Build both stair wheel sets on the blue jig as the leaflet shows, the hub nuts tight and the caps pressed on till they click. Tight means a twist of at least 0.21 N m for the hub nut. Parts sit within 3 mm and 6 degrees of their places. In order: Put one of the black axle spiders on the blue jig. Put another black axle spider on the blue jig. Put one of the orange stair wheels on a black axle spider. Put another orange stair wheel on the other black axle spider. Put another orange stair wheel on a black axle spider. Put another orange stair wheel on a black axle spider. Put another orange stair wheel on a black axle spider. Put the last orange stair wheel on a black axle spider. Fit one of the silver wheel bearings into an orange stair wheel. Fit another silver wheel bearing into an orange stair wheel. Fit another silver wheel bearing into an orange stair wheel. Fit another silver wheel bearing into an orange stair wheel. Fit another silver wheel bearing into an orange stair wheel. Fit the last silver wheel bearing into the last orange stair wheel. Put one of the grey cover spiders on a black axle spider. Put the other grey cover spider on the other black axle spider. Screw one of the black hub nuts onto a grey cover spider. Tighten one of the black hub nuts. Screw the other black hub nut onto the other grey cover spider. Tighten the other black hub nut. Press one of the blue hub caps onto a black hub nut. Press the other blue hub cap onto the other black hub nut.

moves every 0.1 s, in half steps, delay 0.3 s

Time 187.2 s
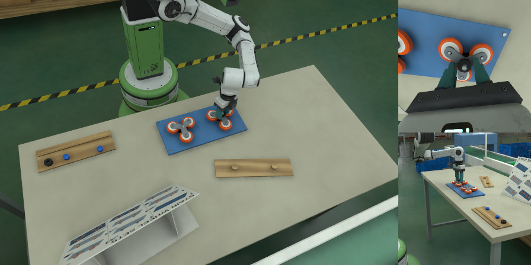C558 R545747426500600500551500586040e557696508

R500500500500406500500e502494500
R500500500500432500500
R500498500500466500500
hold
hold
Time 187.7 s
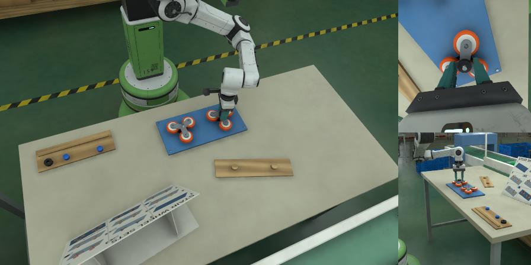C558 R545747426500600500478500598040e557696508

R500500500500502500460
hold
hold
hold
hold
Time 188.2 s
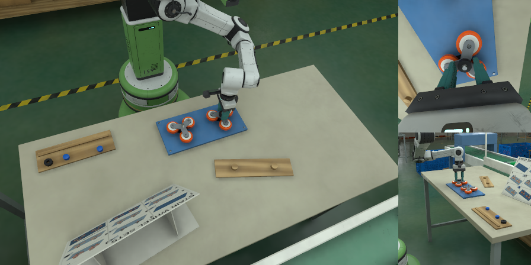C558 R545747426500600500474500597040e556697508

hold
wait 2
R500500500500534500500e515478499
R500500500500568500500
R500500500500592500500
R500500500500604500500e528448495
